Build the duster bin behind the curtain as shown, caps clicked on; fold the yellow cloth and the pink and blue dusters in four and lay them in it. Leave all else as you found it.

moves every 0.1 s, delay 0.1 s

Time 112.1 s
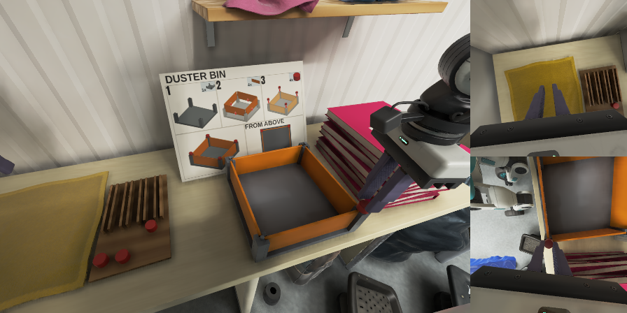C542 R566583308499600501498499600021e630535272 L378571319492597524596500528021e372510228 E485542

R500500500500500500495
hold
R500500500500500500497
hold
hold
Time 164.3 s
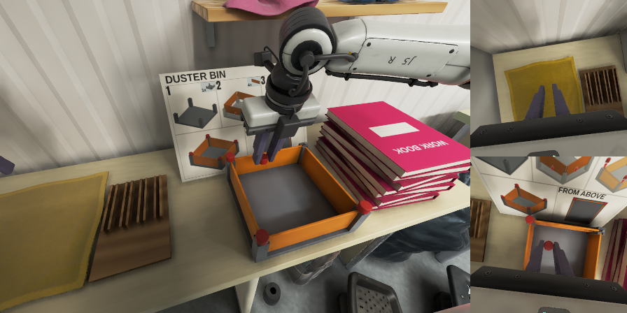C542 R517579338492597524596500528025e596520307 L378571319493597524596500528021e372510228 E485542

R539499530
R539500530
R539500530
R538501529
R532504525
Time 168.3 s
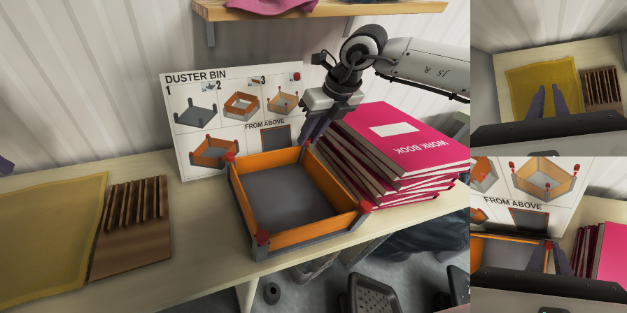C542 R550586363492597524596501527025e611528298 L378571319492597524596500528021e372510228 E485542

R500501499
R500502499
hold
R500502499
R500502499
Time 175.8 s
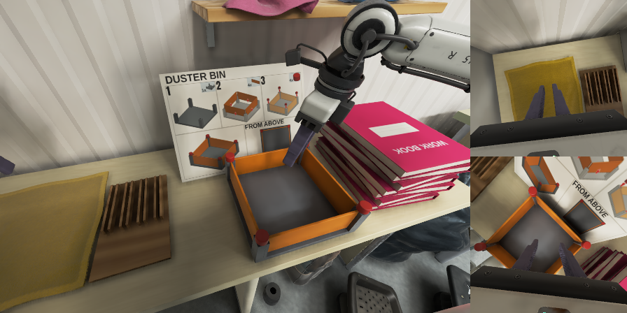C542 R533578337485598512558499581055e610525298 L378571319492597524596500528021e372510228 E485542

R483500483499484498500
R483500483499484498500
R483500483499483498500
R483500484499483498500
R483500484499484499500e488494507
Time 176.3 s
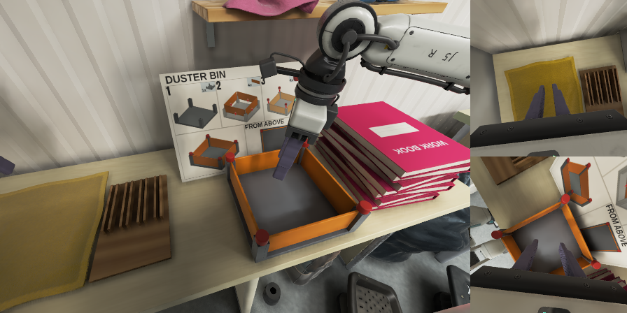C542 R524578328487599505530499596055e604524303 L378571319492597524596500528021e372510228 E485542

R482500483499484499500
R483500483499483498500
R483501483499483498500
R483500484499484498500
R486500486499486499500
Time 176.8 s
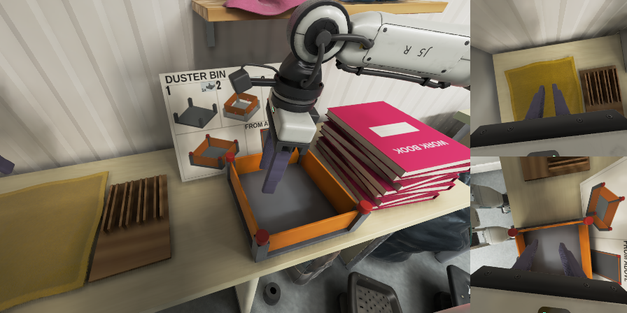C542 R514578319490599500498500600055e596521308 L378571319492597524596500528021e372510228 E485542

R488500489499489499500
R491500491500492499500
R494500494500494499500
R497500497
hold
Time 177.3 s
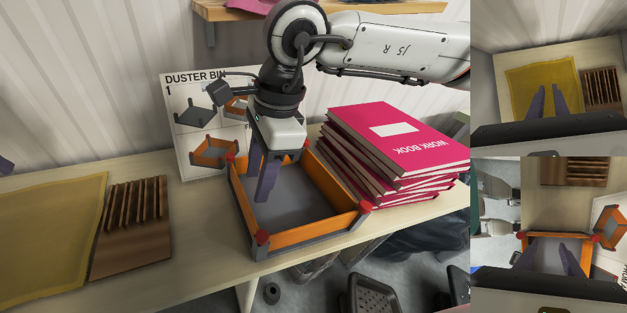C542 R509578314492600498481501598055e589520311 L378571319492597524596500528021e372510228 E485542

hold
L507500501500501500535
L515500503500502500500
L524499505499504500500
R500500500500499500500 L531499506499505500500
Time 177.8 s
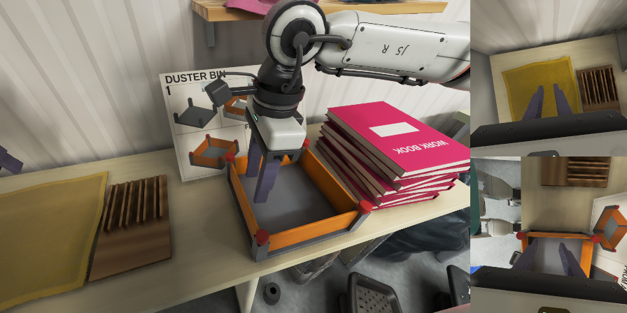C542 R509578314492600498481501598055e589520311 L382571320493597524597500526037e372510229 E485542

L540499507499507500500
L547499508498508499500
L550499509498508499500e516487523
L550499510498508500500
L549498509499508500500
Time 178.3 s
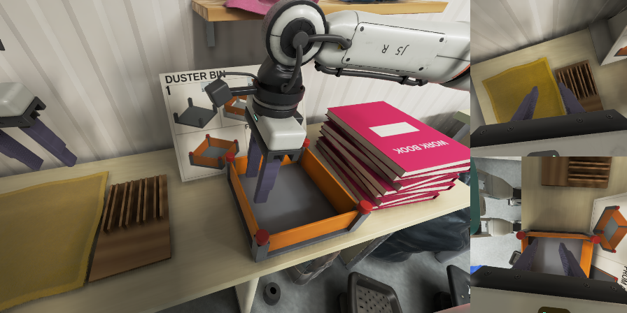C542 R509577314492600498480501598055e589520311 L406570324496598522599501513056e378505239 E485542

L549498509499508499500
L549498509499508499500
L549499509498509499500
L549499509498509499500e526492525
L548499509499508499500
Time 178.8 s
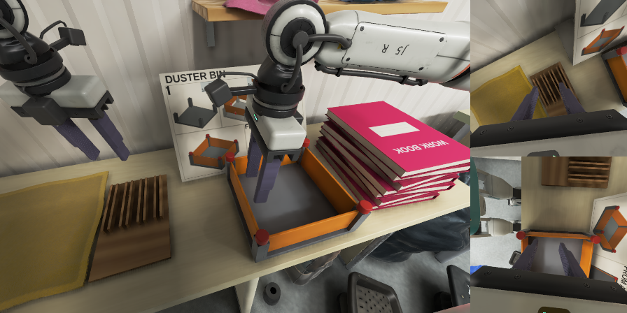C542 R509577314492600498480501598055e589520311 L433569329500598519600501497056e389501253 E485542

L543499508499507500500
L535499507499506499500
L526499505500504499500
L518499503500503500500
L510499502
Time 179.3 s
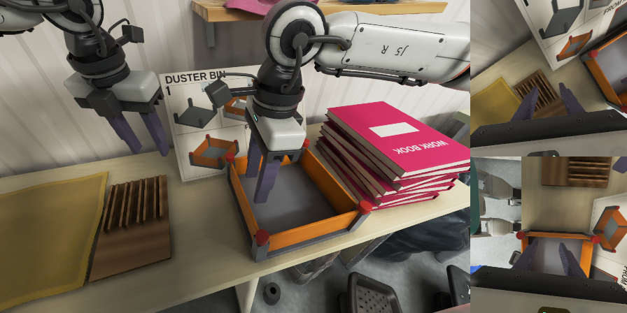C542 R509578314492600498480501598055e589520311 L453569333502598517599500486056e402499264 E485542

hold
hold
hold
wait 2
R500497500 L500497500
R501491500e501490499 L500491500e500490499
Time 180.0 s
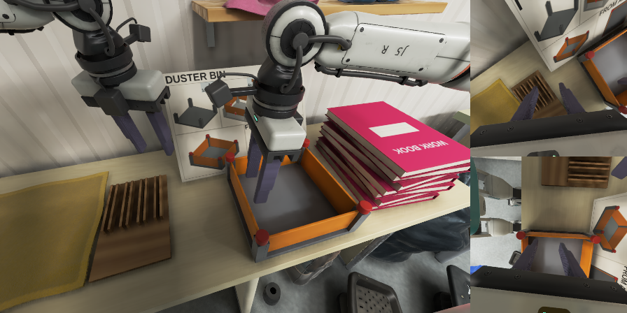C542 R509578314492600498480501598055e589520311 L454569333502599517599500485056e404499265 E485542

R500484500e501482499 L500484500e499482499
R500478500e501478500 L500478500e499478499
R500475500e500477500 L500475500e500477499
R500474500e500476499 L500474500e500477499
R500477500e500478500 L500477500e500478499
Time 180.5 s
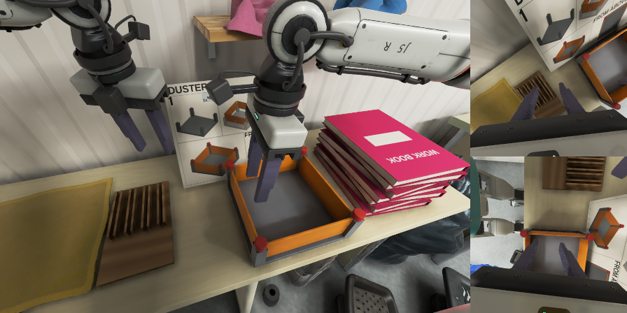C542 R509577314492600498480501598055e589519311 L454568333502599517599500485056e404498265 E485542

R500479500e500480500 L500479500e500479499
R500480500e500480500 L500480500e500480499
R500481500e500481500 L500481500e499481500
R500480500e500480500 L500480500e499480500
R500480500e500479500 L500480500e499479500
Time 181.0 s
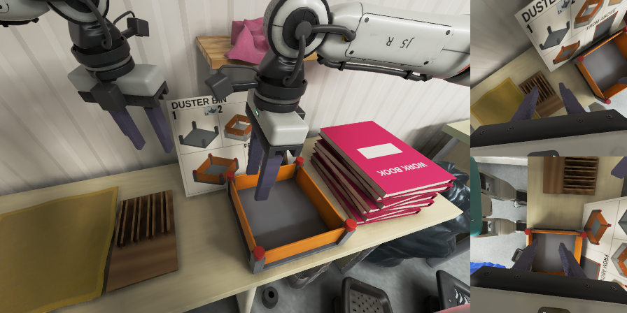C542 R509576314492600498480501598055e589519311 L454567333502598517599500485056e404498264 E485542

R500479500e500478500 L500478500e500478500
R500479500e500478500 L500478500e500478500
R500479500e500479500 L500479500e500479500
R500481500e500480500 L500482500e499480500
R500485500e501482500 L500486500e499481500
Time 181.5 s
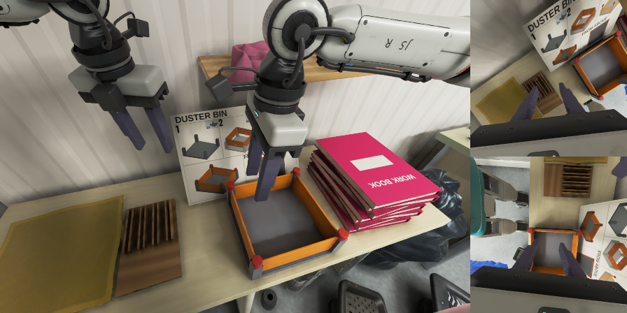C542 R509576314492600498480501598055e589519311 L454567333502599517599500485056e404498265 E485542

R500492500e501488500 L500492501e499487500
hold
L500500500
hold
hold
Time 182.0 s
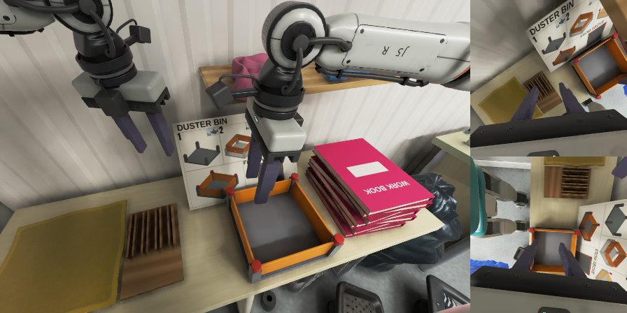C542 R509578314492600498481501598055e589520311 L454569333502599517599500485056e404499265 E485542

hold
B500500504
B501500517
B502500534
R498499500 L498500500 B503500543
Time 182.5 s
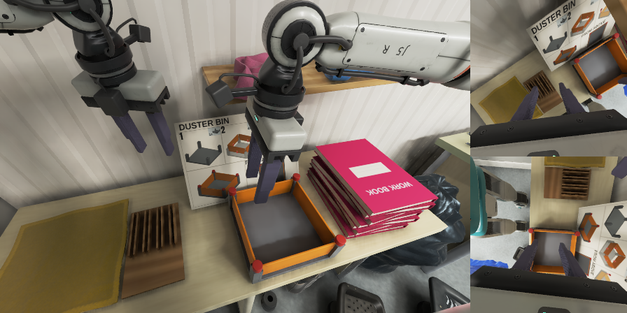C542 R509578314492600498480501598055e589520311 L454569333502599517599500485056e404499265 E485542

B502500538
B501500523
hold
R502500500 L502499500 B500500501
L501500500 B500500501
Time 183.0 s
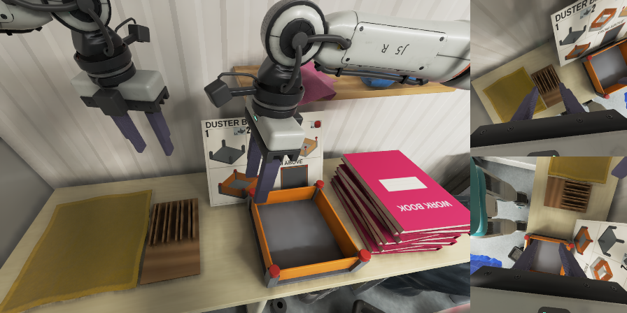C542 R509578314492600498480501598055e589519311 L454569333503598517599500485056e404499265 E485542

B500500504
B501500506
B501500508
B500500509
B500500510
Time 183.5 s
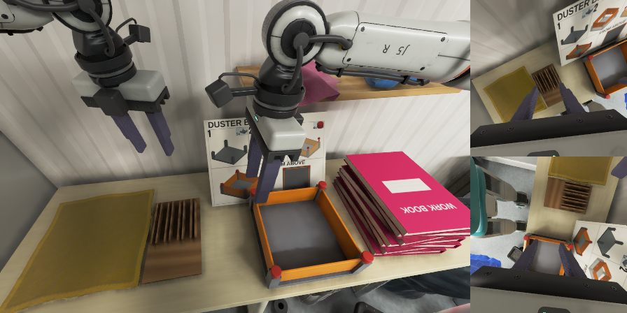C542 R509578314492600498480501598055e589519311 L454569333502599517599500485056e404499265 E485542

B501500511
B501500513
B501500514
B501500514
B501500515
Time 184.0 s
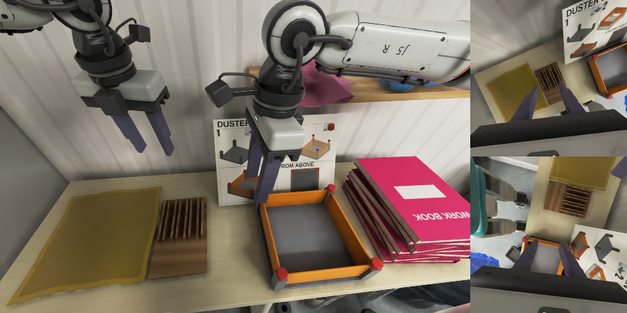C542 R509578314492600498480501598055e589519311 L454569333502599517599500485056e404499265 E485542

B501500516
B501500517
B501500517
B501500517
B501500517
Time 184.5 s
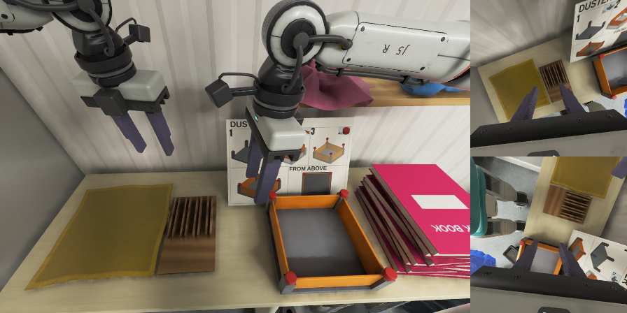C542 R509578314492600498480501598055e589519311 L454569333502599517599500485056e404499265 E485542

B501500518
B501500518
B501500517
B501500516
B501500516
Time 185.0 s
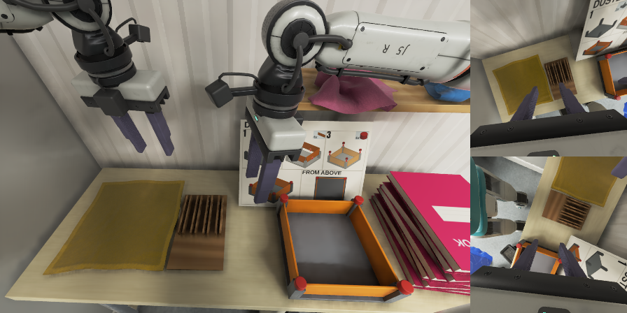C542 R509578314492600498480501598055e589519311 L454569333502598517599500485056e404499265 E485542

B500500516
B500500515
B501500514
B501500513
B501500512
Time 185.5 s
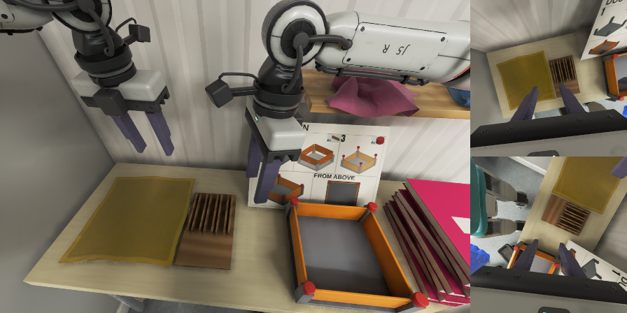C542 R509578314492600498480501598055e589519311 L454569333502598517599500485056e404499265 E485542

B501500511
B501500510
B500500508
B500500507
B500500506
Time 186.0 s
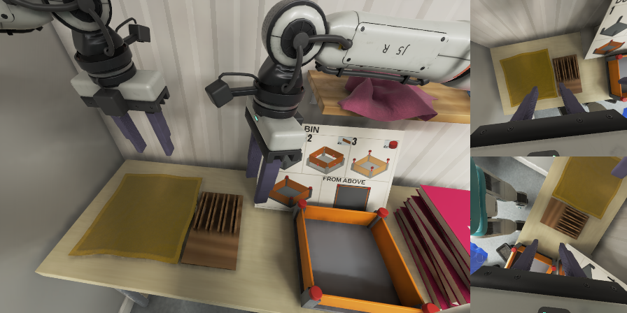C542 R509578314492600498480501598055e589519311 L454569333502599517599500485056e404499265 E485542

B500500504
B500500502
hold
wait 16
E501501
E505514
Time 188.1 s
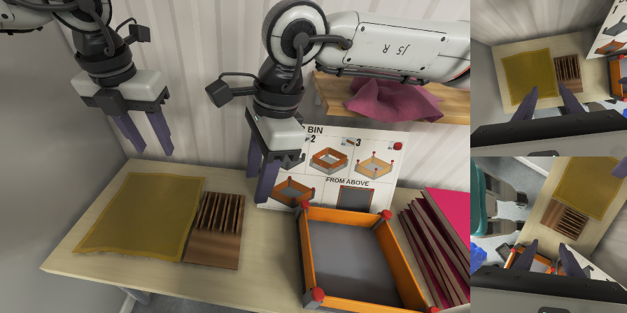C542 R509578314492600498480501598055e589519311 L454569333502599517599500485056e404499265 E485542

E510532
E513543
E510535
hold
hold
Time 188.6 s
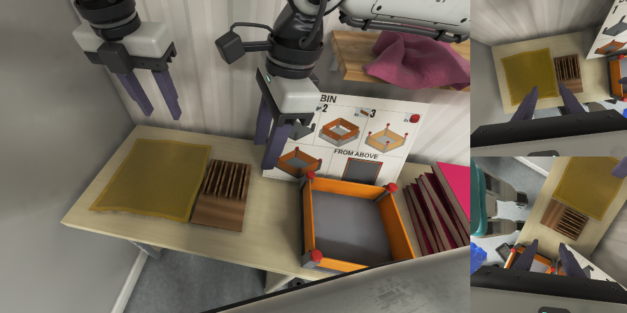C551 R513575315492600498485501599055e593517308 L459566337503599517598500480056e405496271 E488551

hold
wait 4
R501500500 L501500501 B500500501
R502500501 L502500502 B499500503
R502500502500501500500 L503500503500501500500 B498500507
R502500502 L503500503 B497500510
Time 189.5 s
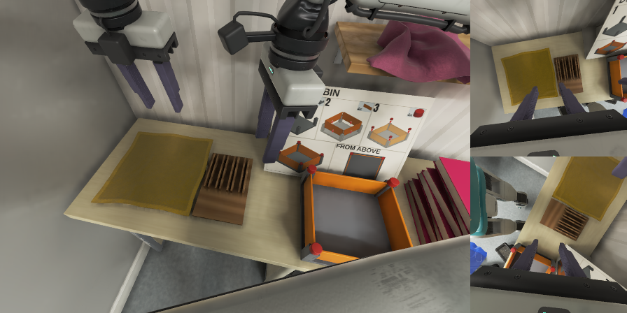C552 R514574315492600498486501599055e593516308 L460566338503599517598500480056e406496272 E488552

R503500502500501500500 L504500504500501500500 B497500512
R505500503500502500500 L506500506500502500500 B497500514
R507500504500503500500 L509500508500503500500 B496500516
R508500504500503500500 L511500509500503500500 B495500519
R510500503500503500500 L512500509500503500500 B494500520
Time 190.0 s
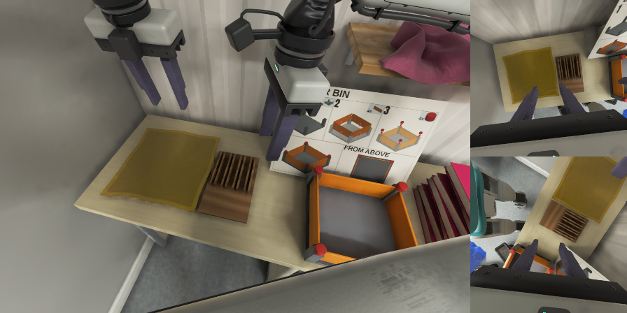C552 R516574317492600498489501599055e595517307 L463566341504599516597500476056e409496275 E488552

R511500503500503500500 L513500509500503500500 B494500521
R512500503500503500500 L515500510501503500500 B494500522
R513500503500504500500 L517500511501504500500 B495500523
R513500503500504500500 L518500510500504500500 B495500523
R514500503500504500500 L518500510500504500500 B494500522
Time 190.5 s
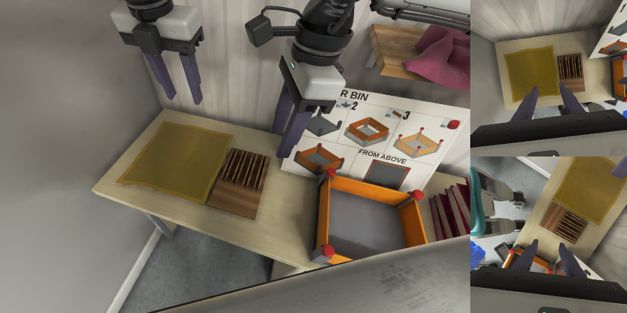C552 R522574319491600499495501600055e601518304 L471566346505599517595501470056e417498279 E488552

R514500502500504500500 L518500510500504500500 B494499521
R514500501500504500500 L519500509500504500500 B495499521
R514500501500504499500 L519500508500504500500 B495500520
R512500501500504499500 L517500507501504500500 B495500517
R511500500500504500500 L515500506501504499500 B496500515
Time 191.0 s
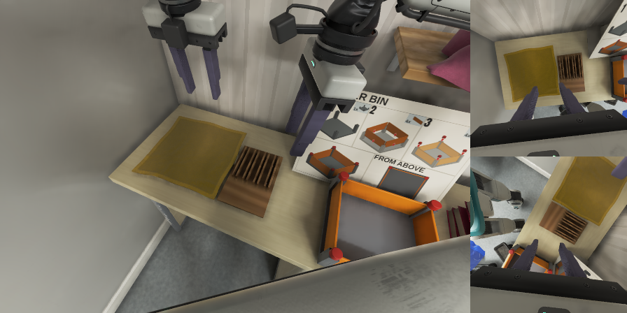C552 R530575320492600499503501600055e607520300 L481566351506599515593500463056e428501284 E488552

R512500500500504500500 L515500505500504500500 B497500513
R511500500500503500500 L514501505500503500500 B498500510
R508500499500502500500 L512500504500502500500 B498500507
R507500498500502500500 L510499502500502500500 B498500505
R506500499500502500500 L508500501
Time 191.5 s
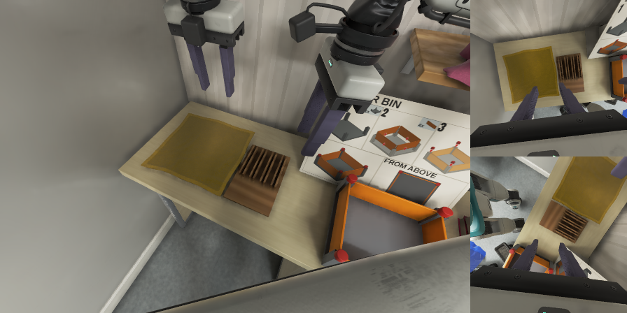C552 R535574319492600500509501600055e611521296 L488566354507599515590500457056e436504286 E488552

R505500499 L506500501501501500500
R503500499500501500500 L505501501
R502500499 L503500500500501500500
hold
hold
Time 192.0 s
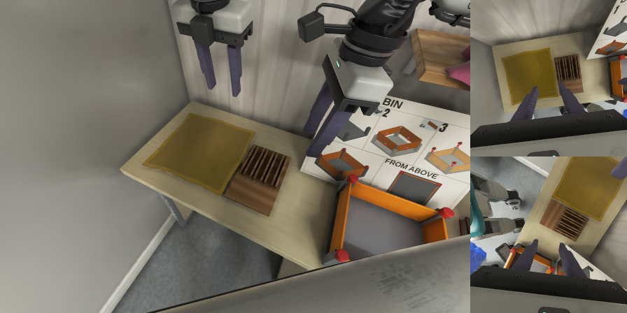C552 R538574319491600500512501599055e613521295 L492566355507599516589501455056e439504286 E488552

hold
L500500500 B500500503
B500500514
B500500529
L498500500 B500500543
R498500500 B500500554
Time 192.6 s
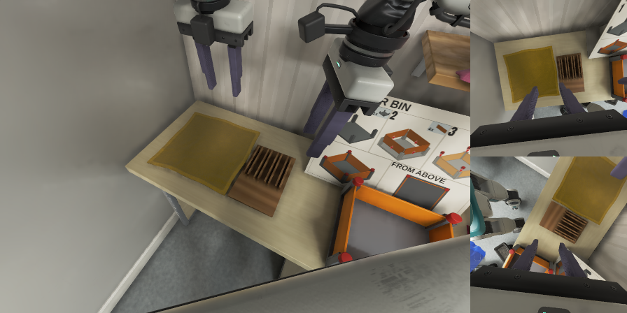C552 R538574319491600500512501599055e613522295 L492566354507599515589501455056e439504286 E488552

L498500500 B500500563
B500500569
B500500572
B500500570
B500500565
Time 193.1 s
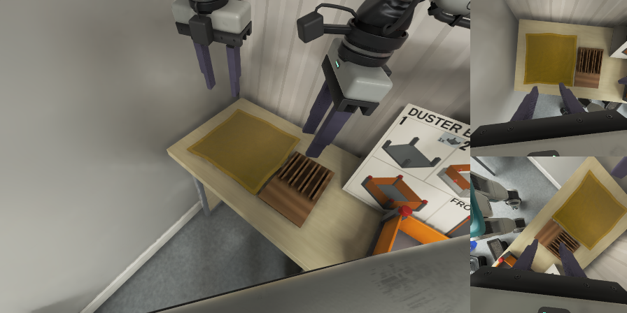C552 R537575319491600500512501599055e613521295 L491566354507599516589500455056e438504286 E488552

B500500557
B500500546
L501500500 B500500533
R501500500 B500500518
L502500500 B503500503
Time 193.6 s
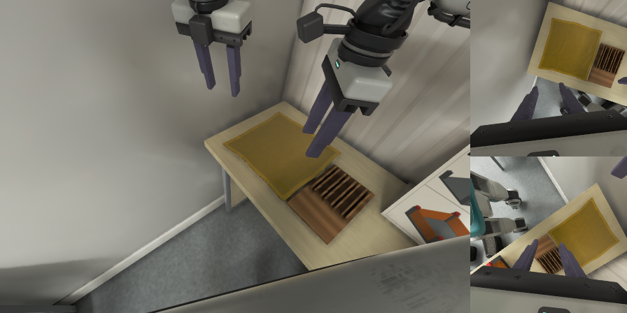C552 R538574319492600500512501599055e613521295 L491566354508598516589500455056e439504286 E488552

R502500500 L502500500 B513500487
B528499472
B543498459
L501502503 B552498451
R501501501 B556498448
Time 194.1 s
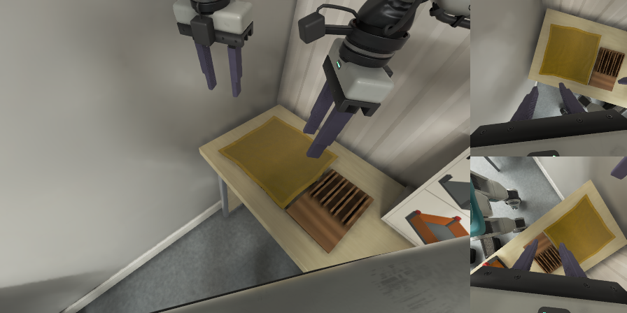C552 R538574319492600501512500599055e614522295 L492566355507598516589501455056e439504287 E488552

B554498449
B547498455
B536498465
B521499479
R499499498
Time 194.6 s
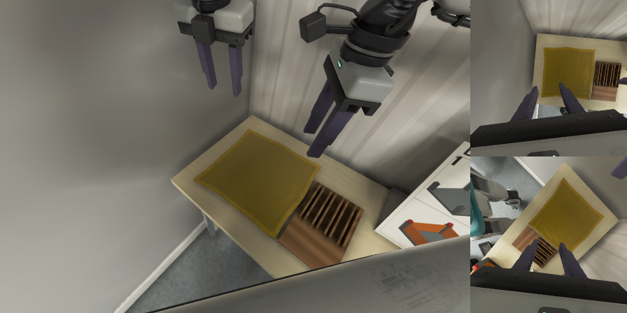C552 R538575319491600500512501599055e614522294 L492566354507599515589500455056e439504286 E488552

L498498498
hold
R500500501
hold
L500500500
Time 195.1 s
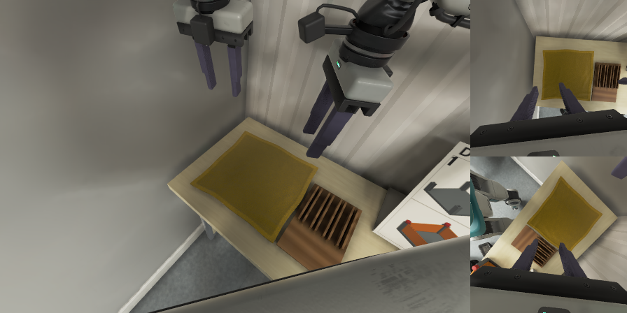C552 R538575319491600500512501599055e613522294 L492566355507599515589500455056e439504286 E488552

hold
hold
R500502502500502500500 L500503499
R501504504500505500500 L501506496
R501506507500509500500 L501509494499501500500
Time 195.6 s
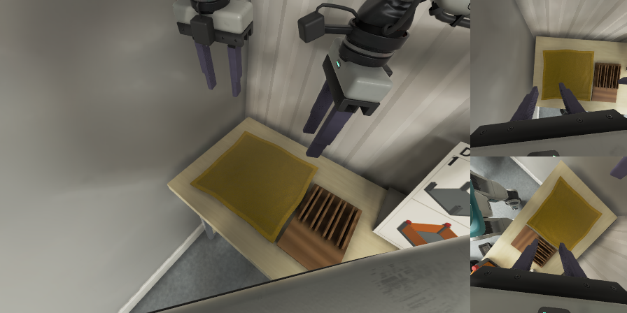C552 R538575319491600501513501599055e613522295 L492566354507599515589500455056e439504286 E488552

R502508509500512499500 L501511493499502500500
R502511511499514499500 L502515490499502501500
R502512513499516500500 L502518488499502501500
R502513513500517500500 L502519488
R502513513500518499500 L502518488499502500500
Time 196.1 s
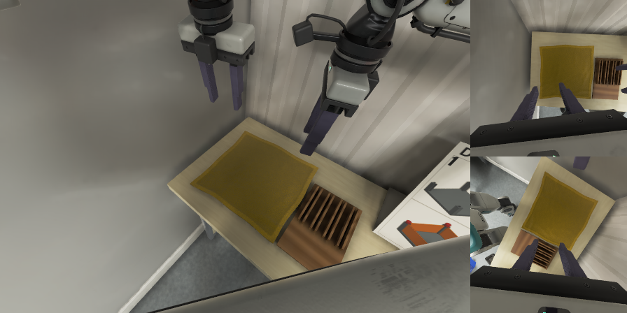C552 R539580324492600501535502593055e613523296 L493573350507599514588501452056e435506287 E488552

R502513513500518499500 L502518488499502500500
R502512514500517499500 L501519489499502501500
R502512514500517499500 L502519489499502501500
R503513514500518500500 L503518488498502500500
R502513513500518500500 L502518488498502500500
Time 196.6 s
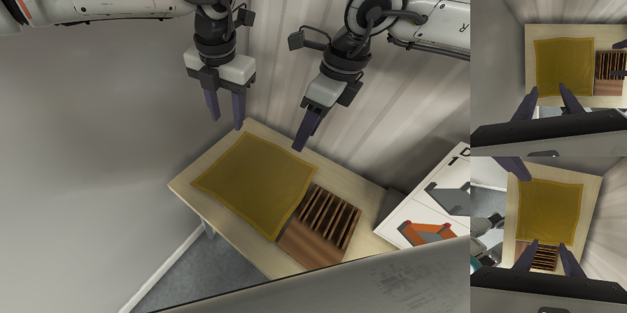C552 R540587332495600503564501577055e611525298 L494584343506599512586501449056e432508287 E488552

R502513513500517499500e496501504 L501518488499502501500
R502513513500517499500e495498504 L502518488499502501500
R503512514500518499500e496502504 L502518488499502500500
R503512513500517499500e495505505 L502519488499502500500
R502513513500517500500e494503505 L502518488499502501500
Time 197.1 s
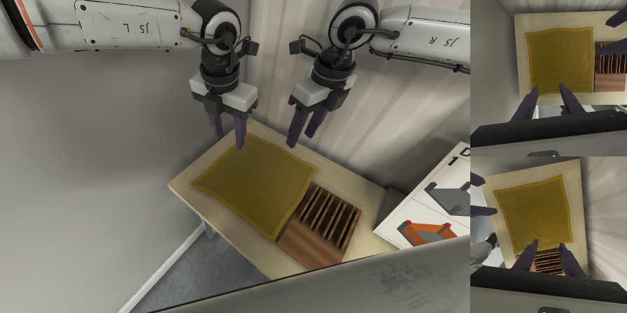C552 R541594339497600503586501550055e608527300 L495594337506599509584500446056e431511288 E488552

R502513513500518500500 L502519488499502501500
R501513513500518499500 L503519489499502500500
R498514512500517499500 L503519489498501500500
R495514512500517500500 L503519490498501501500
R494515512500517501500 L504519491498502501500
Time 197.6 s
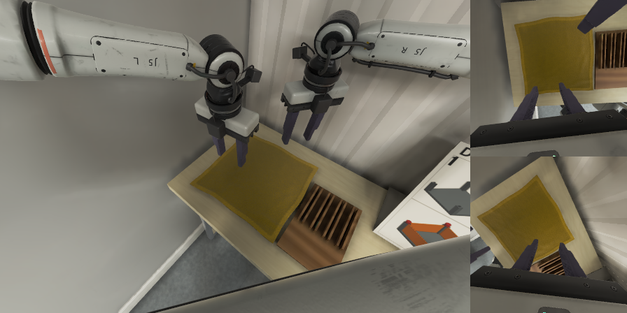C552 R542601346500600503598500519055e605529303 L496604331505600507583500443056e431515289 E488552

R494515511499517500500 L505519492499502501500
R493515511499517500500 L505520493499501501500
R493515511500518500500 L505521493498501502500
R493515512500518500500 L506520493498501502500
R493515512500517501500 L506520493498501501500
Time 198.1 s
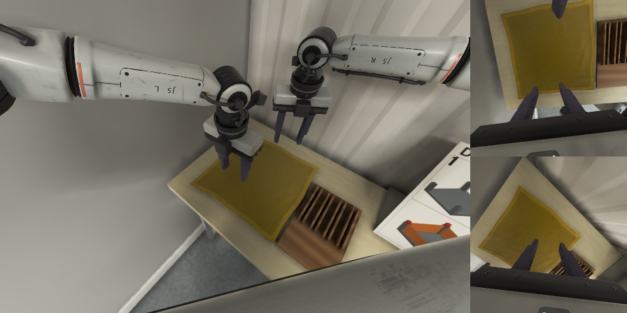C552 R538609352500600502599500486055e598532308 L499615326503600504581500441056e435520291 E488552

R493515512500517501500 L505520494498501501500
R493515511500518500500 L505520494
R493515511500518500500 L504520494499501501500
R494517511500517500500 L503521495e508510501
R495524510500514500500 L502522498e508510501
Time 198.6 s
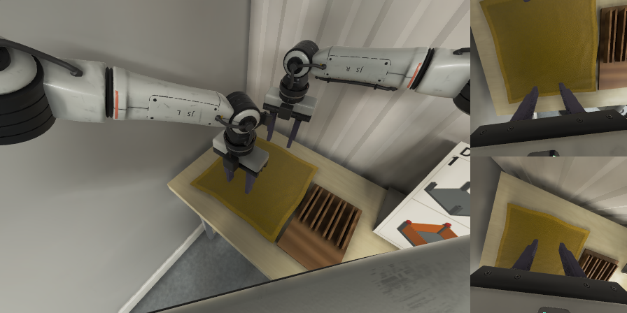C552 R534618359500600501589500454055e591536311 L501626323500600501580500440056e440527292 E488552

R495532508500511500500 L501521499
R497535504500506500500 L500519499
R499532501500502500500 L500515500500500500500
R500525500 L500511500
R500518500 L500508500
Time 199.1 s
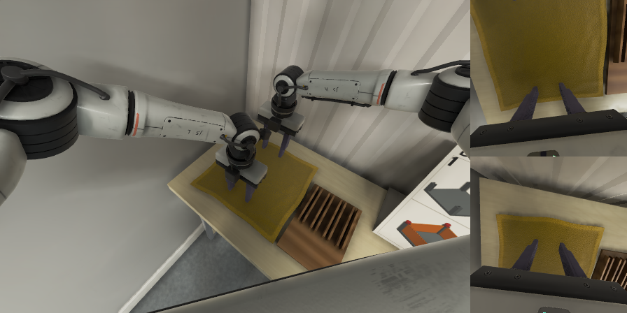C552 R532634362500600500579500439055e585544313 L502637322500600500580500440056e443533292 E488552

R500510500
hold
hold
hold
hold
hold
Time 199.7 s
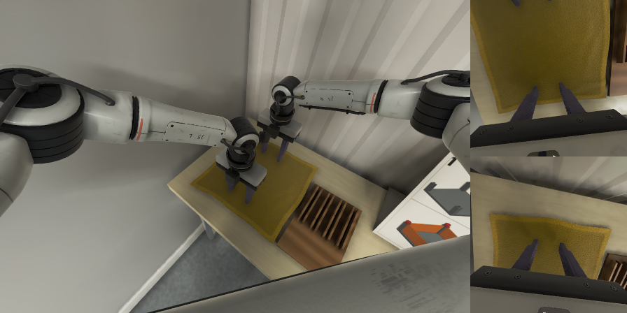C552 R532639362500600500579500439055e584547313 L502639322500600500580500440056e443535293 E488552

R500502500 L500503500
R500504500 L500505500
R500506500 L500506500
R500506500 L500505500
R500506500 L500506500
R500505500 L500506500e499509500
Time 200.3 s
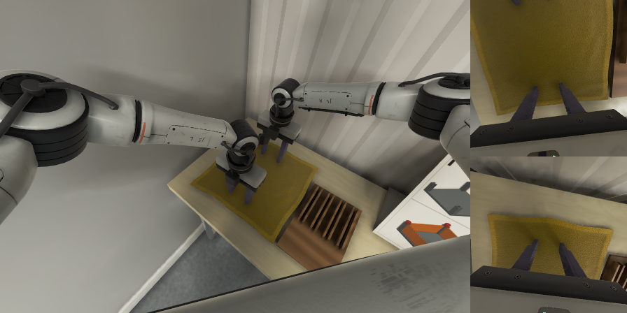C552 R532641362500600500579500439055e583548313 L502641322500600500580500440056e444536292 E488552

R500505500 L500506500e498511500
R500505500 L500505500e498511500
R500500500 L500500500e500498500
R500499500
hold
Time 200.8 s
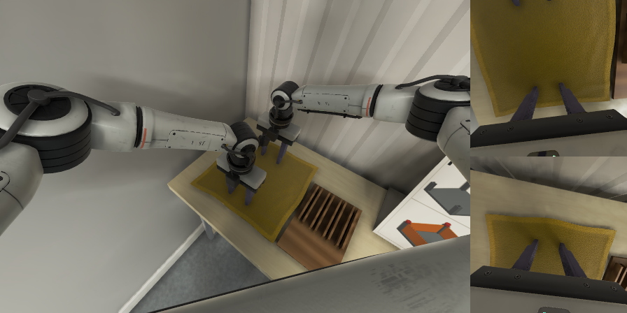C552 R532642362500600500580500439055e583549314 L502642322500600500580500440056e443539293 E488552

hold
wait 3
R500502500 L500502500
hold
R500502500 L500502500
R500503500 L500503500
